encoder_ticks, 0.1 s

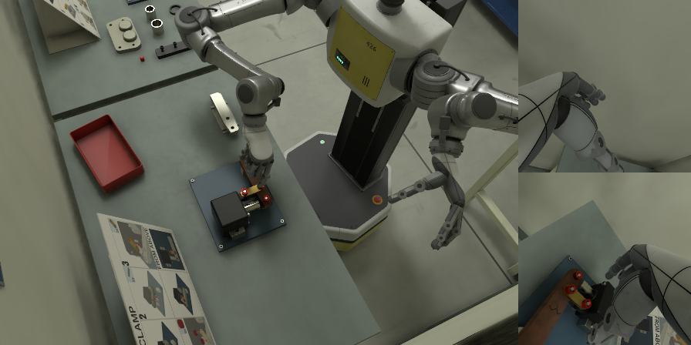R joints 72 38 -68 126 51 -66 20, 549 68 161, 32 -7 -95, 20 98 0, 59, tips 10 -1 134, 16 102 136, 7 47 80, -11 43 72. L joints 91 122 -56 136 -112 91 -23, 448 479 442, 89 2 -45, 10 -98 15, 104, tips 9 10 133, 25 -112 135, 6 -113 135, -11 -113 131. Torso joints 716. Base. Camera 934 567 1282, -31 -38 -87, -80 60 3
2872,2477,1270,3476,2631,1291,2279,59,10,-1,134,16,102,136,7,47,80,-11,43,72,3080,3431,1413,3598,770,3079,1785,104,9,10,133,25,-112,135,6,-113,135,-11,-113,131,716,0,0,2048

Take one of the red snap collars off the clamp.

2861,2466,1260,3473,2610,1292,2284,47,12,9,133,16,92,133,6,47,81,-10,43,72,3080,3431,1413,3598,770,3079,1785,104,9,10,133,25,-112,135,6,-113,135,-11,-113,131,716,0,0,2048
